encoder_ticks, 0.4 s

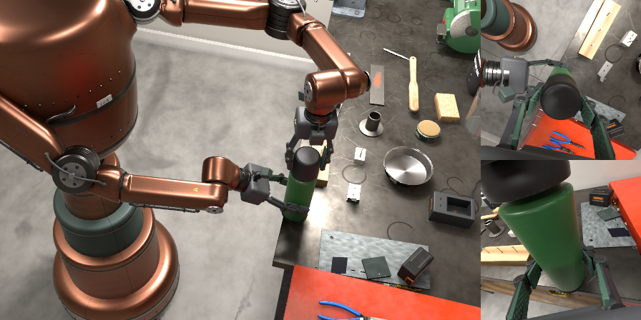R joints 56 -17 -51 39 -132 22 -15, 538 450 81, 39 78 -50, 90 -44 1, 72. L joints 47 73 -31 82 -99 102 164, 538 451 241, -1 -1 -100, 51 86 -1, 73. Torso joints 563. Camera 1182 -180 1360, -52 34 -79, 52 86 3
2681,1854,1462,2491,546,2300,1880,72,2578,2876,1691,2983,925,3206,3919,73,563

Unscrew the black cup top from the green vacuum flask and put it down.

2681,1854,1464,2491,548,2304,1882,64,2580,2880,1683,2990,922,3200,3808,84,563
